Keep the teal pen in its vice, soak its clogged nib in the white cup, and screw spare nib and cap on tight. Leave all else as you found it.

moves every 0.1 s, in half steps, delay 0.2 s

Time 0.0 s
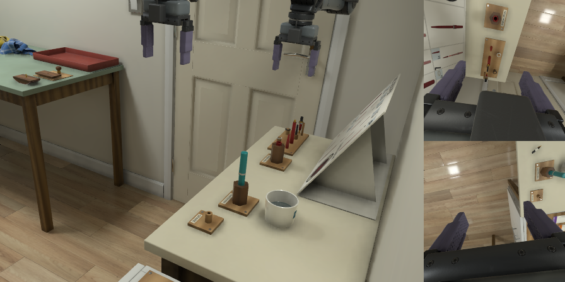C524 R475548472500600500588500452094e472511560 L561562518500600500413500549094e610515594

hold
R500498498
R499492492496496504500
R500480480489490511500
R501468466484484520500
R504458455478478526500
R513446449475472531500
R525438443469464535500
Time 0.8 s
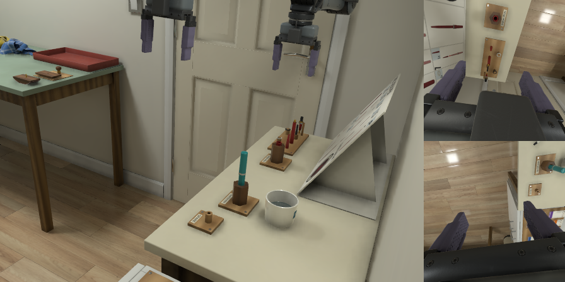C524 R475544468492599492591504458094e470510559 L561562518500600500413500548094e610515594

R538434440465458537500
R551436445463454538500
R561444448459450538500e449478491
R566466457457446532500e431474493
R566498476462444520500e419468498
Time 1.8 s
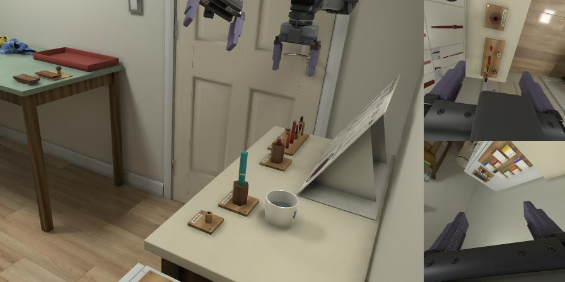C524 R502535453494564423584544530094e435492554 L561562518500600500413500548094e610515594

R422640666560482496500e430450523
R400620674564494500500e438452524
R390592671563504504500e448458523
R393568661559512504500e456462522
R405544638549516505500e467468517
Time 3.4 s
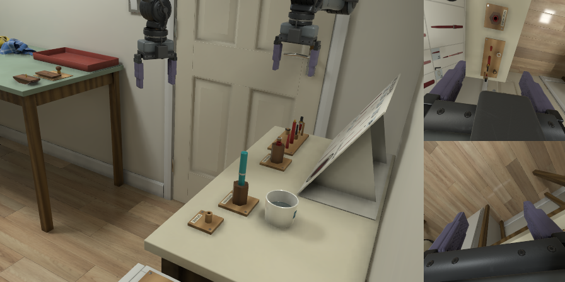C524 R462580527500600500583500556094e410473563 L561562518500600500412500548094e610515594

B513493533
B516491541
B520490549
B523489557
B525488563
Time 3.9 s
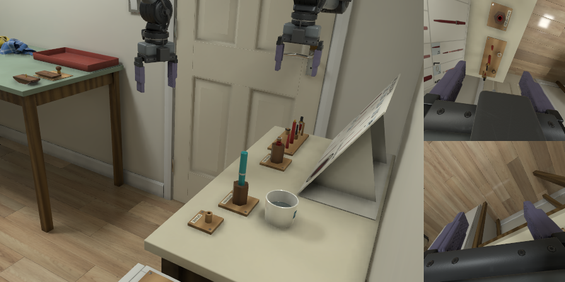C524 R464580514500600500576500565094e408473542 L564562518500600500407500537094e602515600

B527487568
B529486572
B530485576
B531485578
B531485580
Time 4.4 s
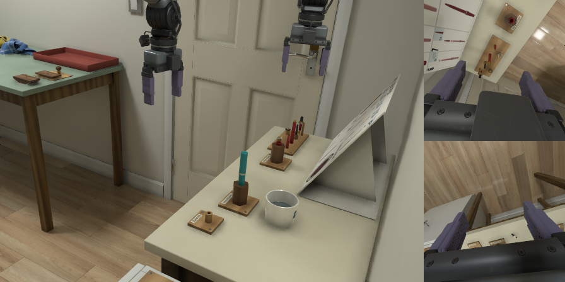C524 R474580489500600500556500583094e413473500 L569562518500600500401500512094e584515607

B531485579
B531485578
B531486575
B529486572
B527487568
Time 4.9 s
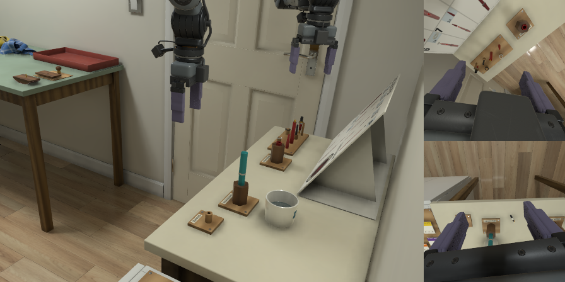C524 R493580464500600500529500596094e431473456 L575562520500600500402500482094e563515610

B525488563
B522489556
B519490549
B516492541
B512494532
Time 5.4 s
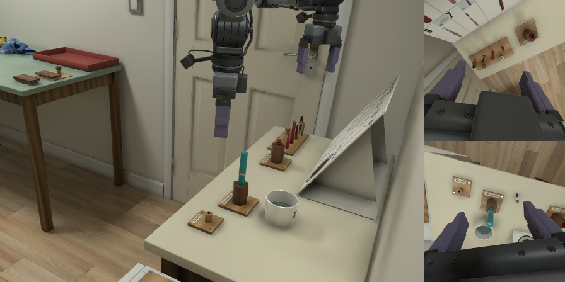C524 R513580449500600500505500600094e454473428 L579562523500600500409500459094e546515608

B509495523
B505497514
hold
hold
hold
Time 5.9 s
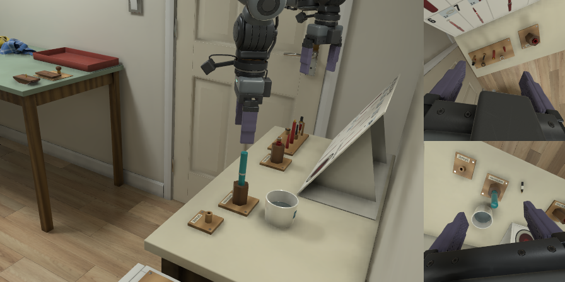C524 R522580444500600500495500600094e463473420 L581562525500600500413500450094e541515606

hold
hold
R500502500500516500460
R502506500500536500460
R502510500500562500460
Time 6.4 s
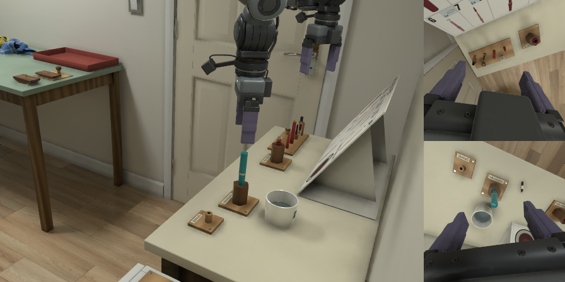C524 R522580445501600500497500600094e463474420 L581562525500600500413500450094e541515606

R502514500500584500500
R502516500500598500500e493528511
R504516500500602502460
R506520499500592500461
R502528502500576500500
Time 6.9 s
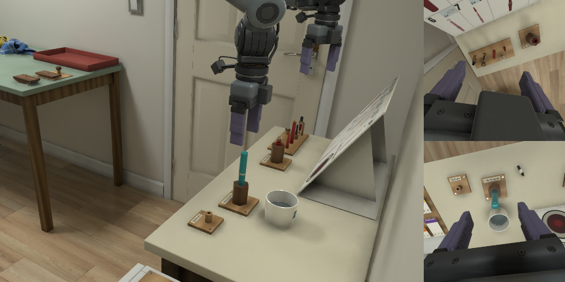C524 R522584444500600500565500576061e461482423 L581562525500600500413500450094e541515606

R500540500500550500500
R502548500500526500500
R500552500e509520513
R498550498e509516511
R500538500e505514510
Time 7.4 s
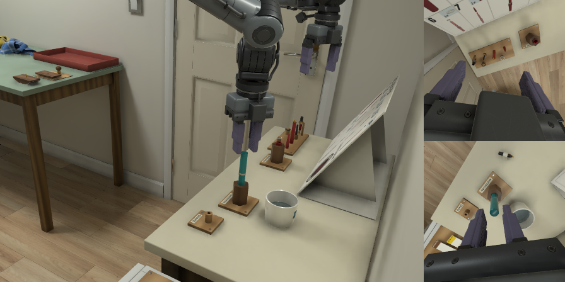C524 R523594444499600500594500534030e461490427 L581562525500600500413500450094e542515606

R500524500500500498470
R502510500
hold
R500500500
hold
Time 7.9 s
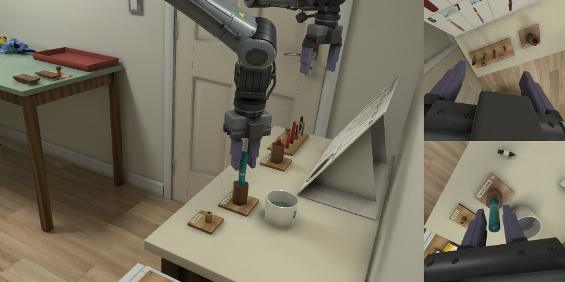C524 R523602444500600500594500534030e462492429 L581562525500600500413500450094e541515606

hold
hold
hold
R500500500500456502500
R500500500500410502500e525474488
R500500500500396500500
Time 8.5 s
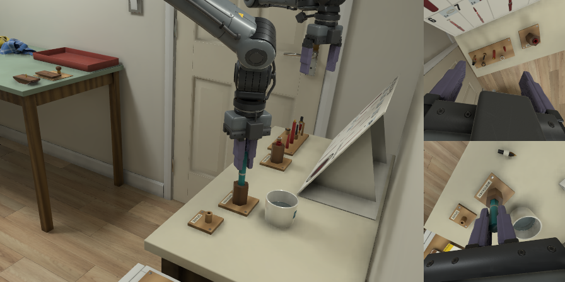C524 R523602444500600500592500539015e463491429 L581562525500600500413500450094e541515606

R500500500500396500500e529468487
R500500500500396500500
R500500500498396500500e533468489
R500500500498396500500
R500500500500396500500
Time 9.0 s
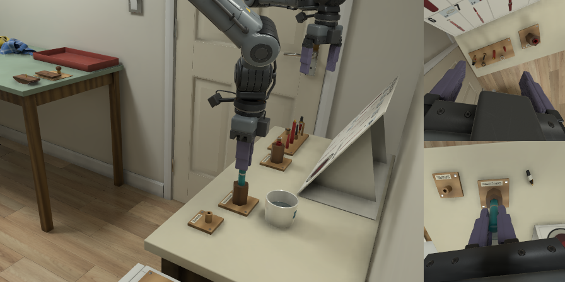C524 R523601444500600500518500598015e470483425 L581562525500600500413500450094e541515606

R500500500500396500500e514488499
R500500500498394500500e504498502
R500500500500394500500e500500500
R500500500500396500500e500502500
R500500500500396500500e496504500
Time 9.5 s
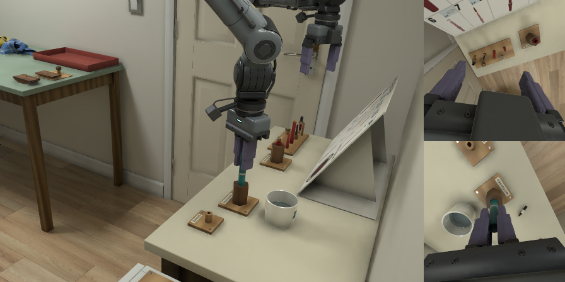C524 R523601444500600500426500568015e474479424 L581562525500600500413500450094e541515606

R500500500500396500500e498502500
R500500500500396500500e502498500
R500500500500396500500e500500500
R500500500500396500500e500500500
R500500500500396500500e502498500
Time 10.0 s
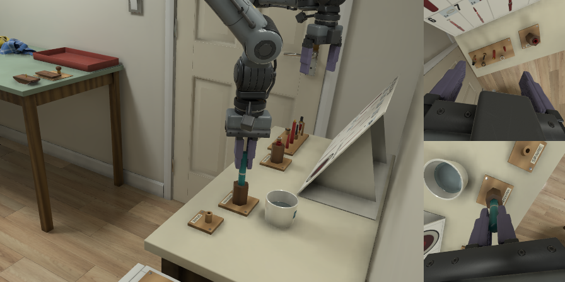C524 R523601444500600500401500485015e474479424 L581562525500600500413500450094e541515606

R500500500500394500500e504496500
R500500500500394500500e500500500
R500500500500396500500e494504501
R500500500500404500510e498502500
R500500500500440500509
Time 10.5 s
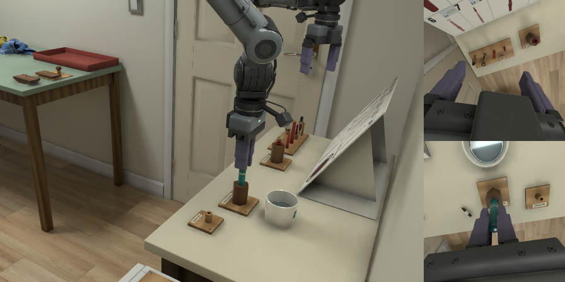C524 R523601444500600500460500408015e474479424 L581562525500600500413500450094e541515606

hold
R500500500500496500500
hold
hold
R500500500500510500500
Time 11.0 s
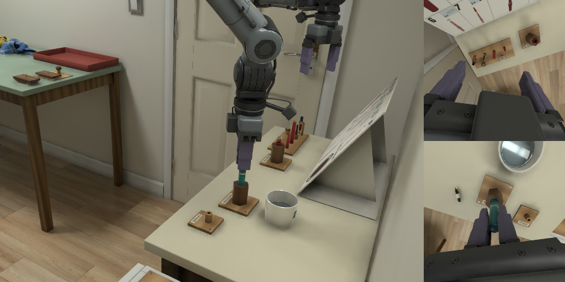C524 R523601444500600500506500400025e475479424 L581562525500600500413500450094e541515606

R500500500500548500500
R500500500500590500500
R500502500500608500500
R500502500500612500500
R500500500500610500500
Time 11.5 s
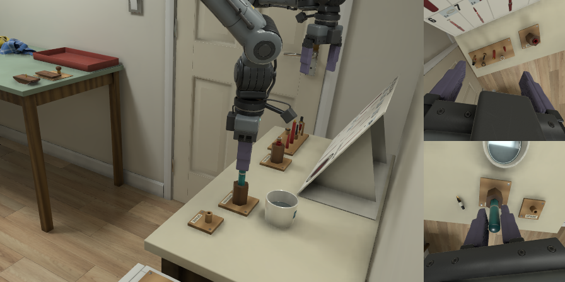C524 R523601444500600500461500408024e469484425 L581562525500600500413500450094e541515606

R498500500500610500500
R500500500500610500500
R500500500500612500500
R500500500500612500500
R500502500500610500500e482526518
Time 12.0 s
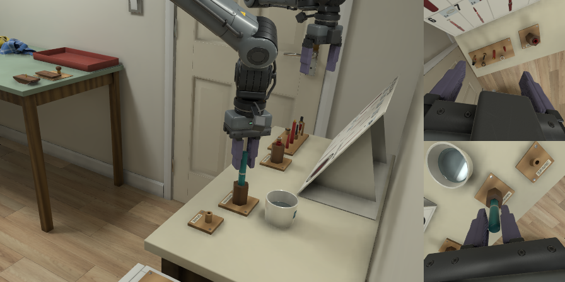C524 R523601444500600500401500490024e461494430 L581562525500600500413500450094e541515606

R500502500498610500500
R502500500498612500500
R500500502500612500500
R500500500500610500500
R500500500500610500500e488524521
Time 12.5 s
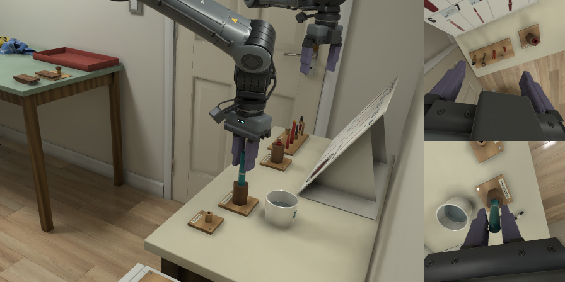C524 R523601444500600500444500583024e456502436 L581562525500600500413500450094e541515606

R500500500500610500500
R500500500500610500500
R500500500500604500476
R500500500500564500500
R500500500500522500500
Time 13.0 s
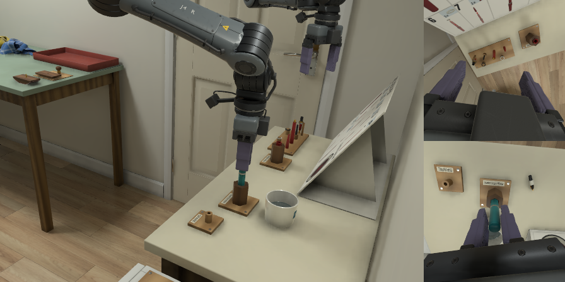C524 R523601444500600500544500590024e452509443 L581562525500600500413500450094e541515606

hold
hold
hold
hold
hold
R500500500500454500500
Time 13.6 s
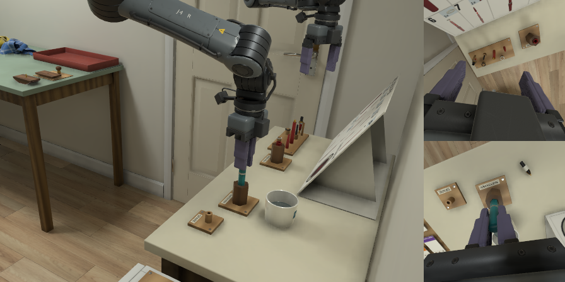C524 R523601444500600500560500580015e452510444 L581562525500600500413500450094e541515606

R500500500500410500500
R500500500500396500500e511472471
R500500500500396500500
R500500500500396500500
R500500500500396500500
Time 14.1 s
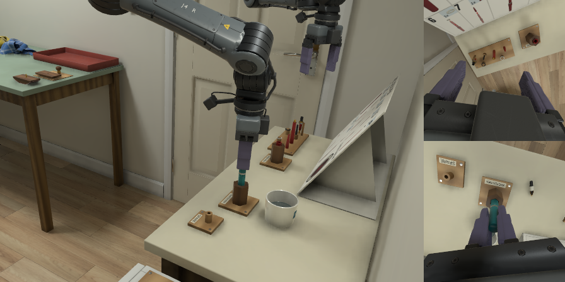C524 R523601444500600500490500600015e454504438 L581562525500600500413500450094e541515606

R500500500500396500500
R500500500500396500500e520470476
R500500500500396500500
R500500500500396500500
R500500500500396500500
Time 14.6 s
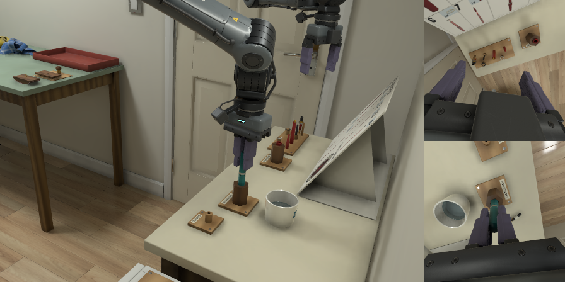C524 R523601444500600500411500545015e459497432 L581562525500600500413500450094e541515606

R500500500500394500500
R500500500500394500500
R500500500500396500500e529468483
R500500500500396500500
R500502500500396500500
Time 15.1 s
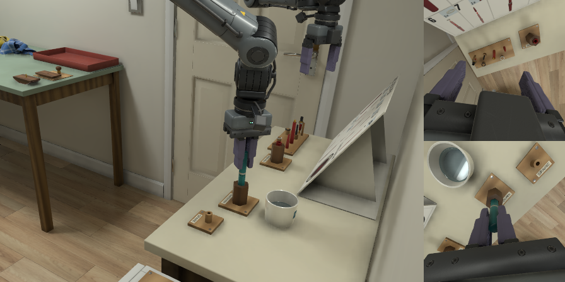C524 R523601444500600500414500449015e465489427 L581562525500600500413500450094e541515606

R500502500500396500500
R500500500500396500500
R500502500500396500500
R500502500500396500500
R500502500500396500500e512490499
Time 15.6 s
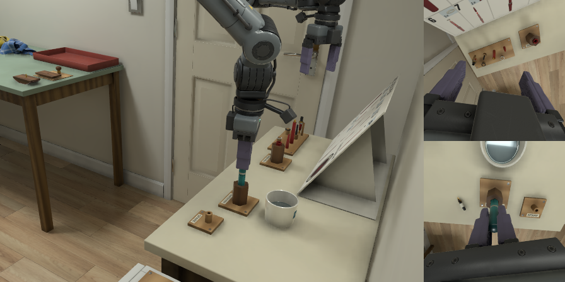C524 R523601444500600500497500400015e472481424 L581562525500600500413500450094e541515606

R500502500498404500510e502500502
R500502500498440500509
R500502500500478500500
hold
hold
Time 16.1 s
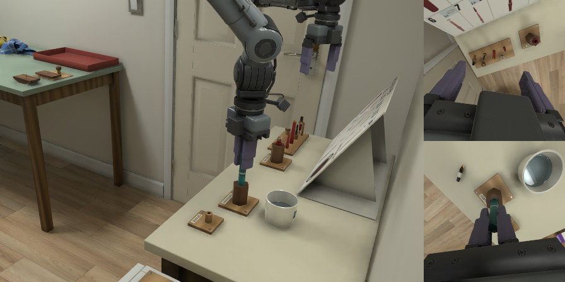C524 R523601444500600500560500420020e475478424 L581562525500600500413500450094e541515606

hold
R502498500500510500500
R500500500500548500500
R500500500500590500500
R498500500500608500500
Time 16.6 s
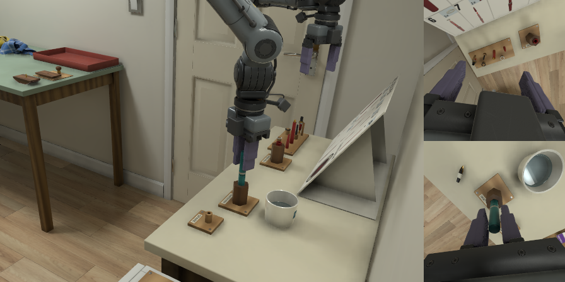C524 R523601444500600500546500411024e473480424 L581562525500600500413500450094e541515606

R500500498500610500500
R500502500500610500500
R500500500500610500500
R500500502500612500500
R500500500498612500500
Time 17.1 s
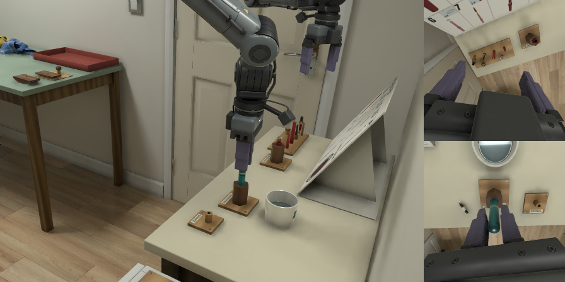C524 R523601444500600500456500410024e466487427 L581562525500600500413500450094e541515606

R500502500498610500500
R500502500500610500500
R500500500500612500500e486526517
R500500500500610500500
R502500500500610500500
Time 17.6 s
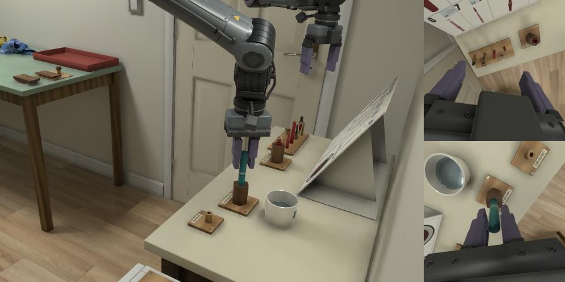C524 R523601444500600500400500507024e458498433 L581562525500600500413500450094e541515606

R500500500500612500500
R500500500500610500500
R500500500500610500500
R500500500500610500500
R500500500500604500476
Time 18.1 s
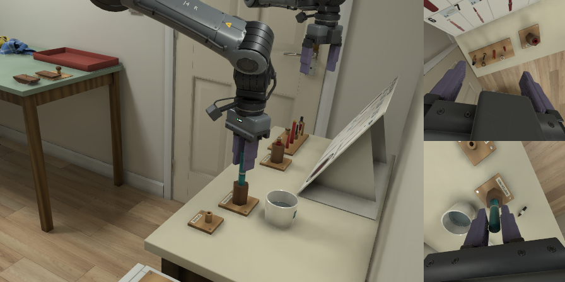C524 R523601444500600500458500591024e453506440 L581562525500600500413500450094e541515606

R500502500500564500500
R500502500500522500500
hold
hold
hold
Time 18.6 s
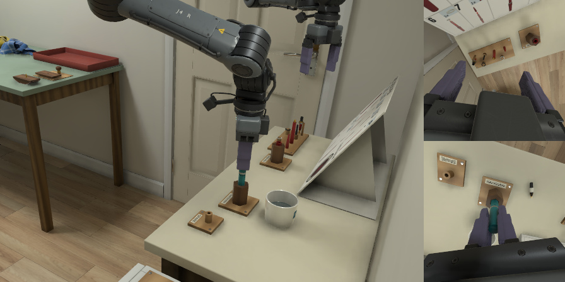C524 R523601444500600500507500600015e452510444 L581562525500600500413500450094e541515606

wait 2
R502498500500454500500e506484481
R502498500500410500500
R502498500500396500500
R500500500500396500500
R500500500500396500500
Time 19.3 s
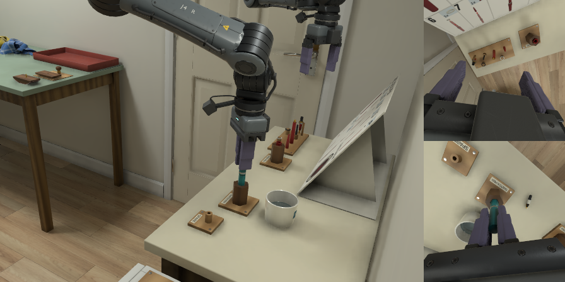C524 R523601444500600500454500589015e454505439 L581562525500600500413500450094e541515606

R500500500500396500500
R500498500500396500500
R500498500500396500500e518468476
R500500500500396500500
R500500500500394500500
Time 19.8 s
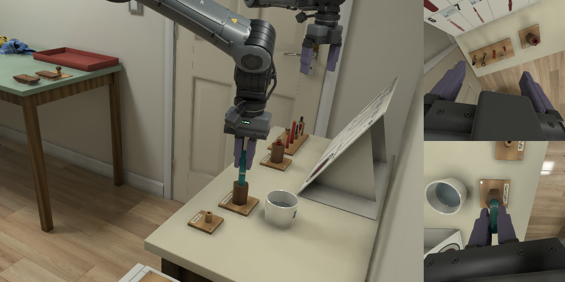C524 R523601444500600500402500519015e457500434 L581562525500600500413500450094e541515606

R500500500500396500500
R500498500500396500500
R500498500500396500500
R500500500500396500500
R500500500500396500500
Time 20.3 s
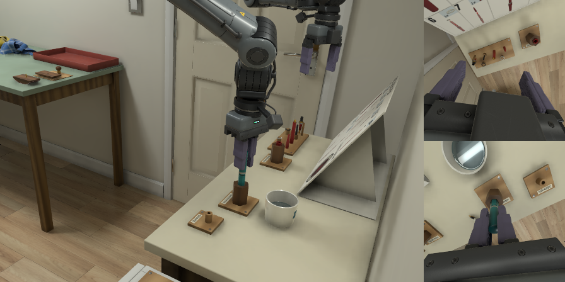C524 R523601444500600500431500427015e462492429 L581562525500600500413500450094e541515606

R500500500500396500500
R500498500500396500500e535464487
R500498500500396500500
R500500500500396500500
R500500500500396500500e522484498
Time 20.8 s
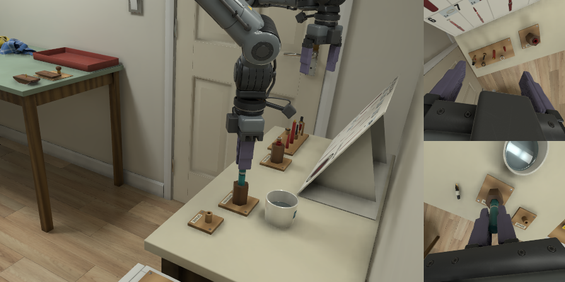C524 R523601444500600500534500406015e472481424 L581562525500600500413500450094e541515606

R500498500500396500500
R500498500500402500500
R500494500500440500500
R500488500500480500500
R500480500
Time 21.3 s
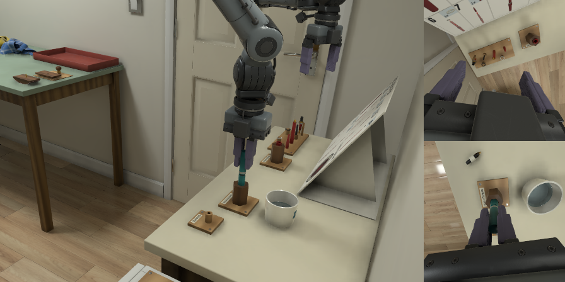C524 R523600444500600500593500464015e478475424 L581562525500600500413500450094e541515606

R500474500
R500478500
R500484500
hold
hold
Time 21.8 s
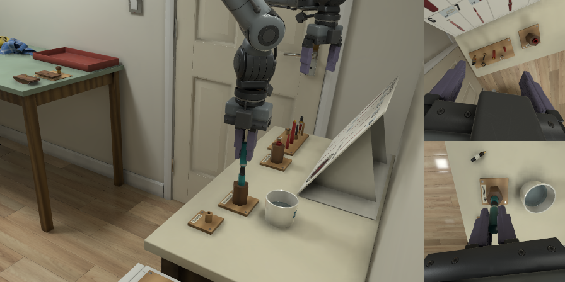C524 R523595444500600500594500466015e477471422 L581562525500600500413500450094e541515606

hold
R500500500
R500498500500502500500
R500490500500514500500
R500478500500532500500
R500464498500560502500
R499454494500582500500
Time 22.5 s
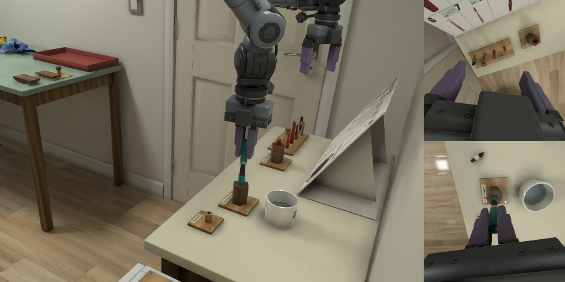C524 R523593445500600500591500458015e475470421 L581562525500600500413500450094e541515606

R500466480500594500500
R500488462500600500500
R500516442500602500500
R499538430500602500500
R500552434500600500500
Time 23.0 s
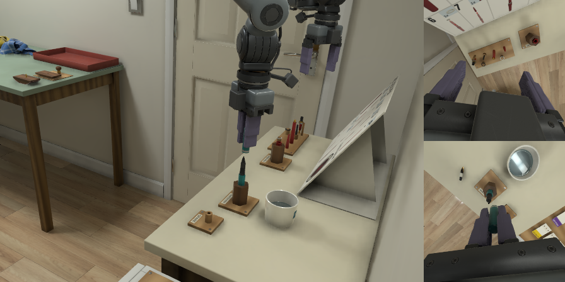C524 R524586438500600500530500405015e466473420 L581562525500600500413500450094e541515606

R501562448498600500500
R501574470498602500500
R501584486498600500500
R500588496498598500500
R502584500498592498500
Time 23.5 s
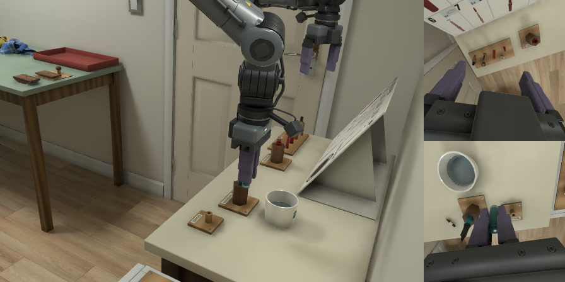C524 R523603424499600500437500422015e466489428 L581562525500600500413500450094e542515606

R500570502498572498500
R500554502500548500500
R502532500500524500500
R502514500
R500506498
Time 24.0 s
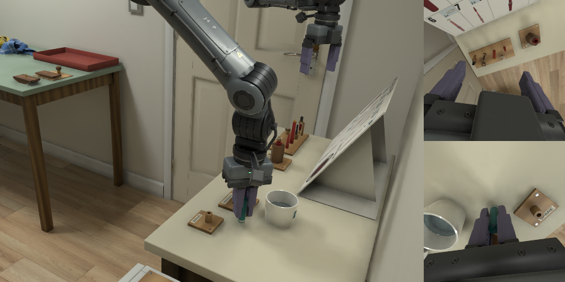C524 R523622424499600501402500479015e471502439 L581562525500600500413500450094e542515606

hold
hold
R500500500500500500500
hold
hold
hold
R500500500500500500515
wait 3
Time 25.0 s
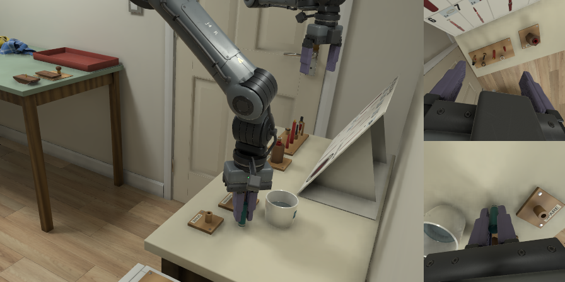C524 R523623424500600501402500480015e471502439 L581562525500600500413500450094e541515606

hold
hold
hold
R500492500498512500500
R500482500498526500500
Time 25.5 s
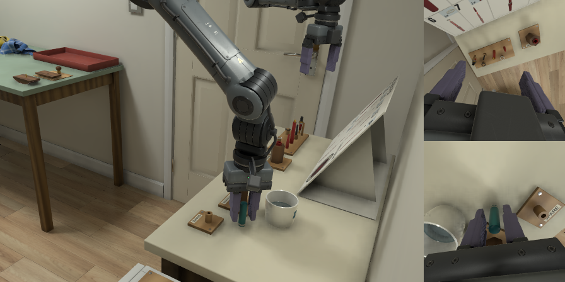C524 R523623424500600501402500480030e471502439 L581562525500600500413500450094e541515606

R498466500500550500500
R500448500500576500500
R500436498500592500500
R500434500500596500500
R501436508500598500500
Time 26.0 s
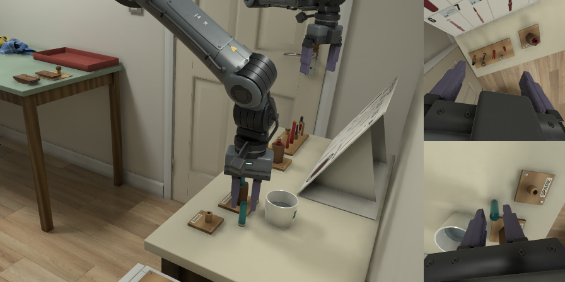C524 R523611424500600500407500536030e462502436 L581562525500600500413500450094e541515606

R500438518500598500500
R499444530502598500500
R500452542502600500500e481516516
R501458552500600502500
R501458556500598502497
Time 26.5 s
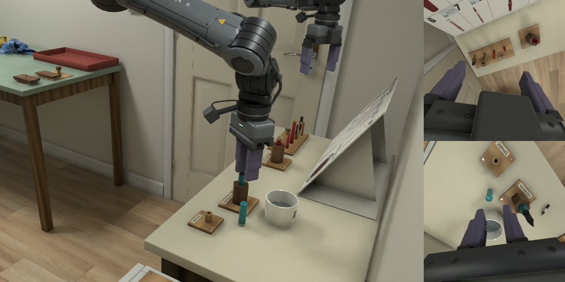C524 R523595430500600500474500597030e453505439 L581562525500600500413500450094e541515606

R501464554502596500500e497506506
R501472548500596500500e500480480
R499492532500596500500e507468467
R498518522502598500500e509468469
R499536512502594500500e509488489
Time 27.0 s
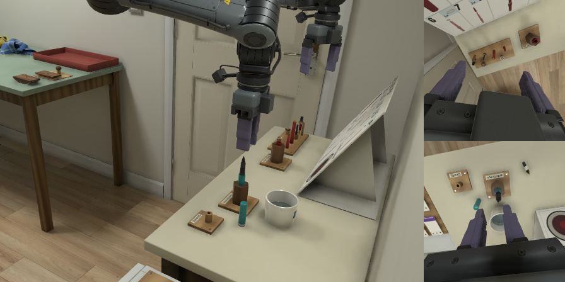C524 R523587443500600499562501579027e452504438 L581562525500600500413500450094e541515606

R500546504502586500500e503514512
R500548502502564500500e497528526
R498540500500538500500e497526526
R500530500498518500500
R500520500500506500473
